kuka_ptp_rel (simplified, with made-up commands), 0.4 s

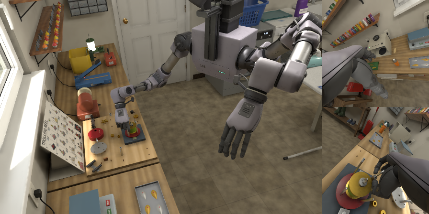R joints 6 32 104 62 -80 -44, 468 -330 100, 2 5 -100, 58 81 5, 7, tips 14 30 108, 22 60 110, 5 44 64, -12 42 57, -28 39 52. L joints -23 142 75 -27 43 166, 592 425 556, 0 0 -100, -100 0 0, 96, tips 15 12 123, 26 -105 124, 5 -106 125, -16 -106 122, -40 -102 103. Torso joints 675. Base. Camera 1147 696 1127, -56 -59 -59, -69 72 -7

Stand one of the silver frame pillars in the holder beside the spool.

R: PTP_REL {A1 0.16, A2 0.63, A3 0.89, A4 0.45, A5 -0.40, A6 0.95}
R: GRIP(10.1)
R: SET_index({index_x 0.3, index_y 1.1, index_z 0.1})
R: SET_middle({middle_x 0.0, middle_y 0.0, middle_z 1.1})
